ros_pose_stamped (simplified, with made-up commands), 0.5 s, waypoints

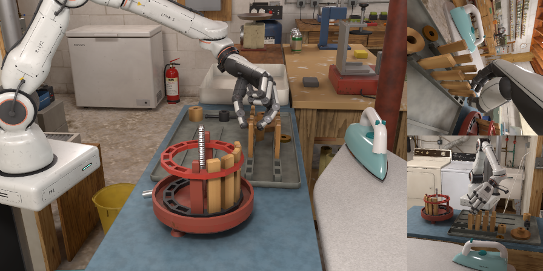R 670 238 133, 10 -60 -79, 99 17 0, 24, tips 22 44 177, 33 89 178, 9 89 178, -14 57 94, -30 55 85. Base. Camera 941 -816 538, -34 86 -38, 93 36 -2
pose: {position: {x: 0.6696, y: 0.2377, z: 0.1325}, orientation: {x: 0.611, y: 0.724, z: -0.207, w: 0.246}}
gripper: {position: 0.0238}
thumb: {thumb_x: 0.0216, thumb_y: 0.0437, thumb_z: 0.1768}
index: {index_x: 0.0334, index_y: 0.0887, index_z: 0.1782}
middle: {middle_x: 0.0092, middle_y: 0.0889, middle_z: 0.1777}
ring: {ring_x: -0.0137, ring_y: 0.0567, ring_z: 0.0938}
little: {little_x: -0.0301, little_y: 0.0553, little_z: 0.0847}
base: {forward: 0.0000, left: 0.0000, turn_left: 0.000}

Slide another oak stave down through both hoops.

pose: {position: {x: 0.6694, y: 0.2377, z: 0.1280}, orientation: {x: 0.611, y: 0.724, z: -0.206, w: 0.246}}
gripper: {position: 0.0130}
thumb: {thumb_x: 0.0216, thumb_y: 0.0497, thumb_z: 0.1768}
index: {index_x: 0.0334, index_y: 0.0829, index_z: 0.1782}
middle: {middle_x: 0.0092, middle_y: 0.0839, middle_z: 0.1777}
ring: {ring_x: -0.0137, ring_y: 0.0568, ring_z: 0.0938}
little: {little_x: -0.0299, little_y: 0.0554, little_z: 0.0844}
base: {forward: 0.0002, left: 0.0001, turn_left: 0.000}
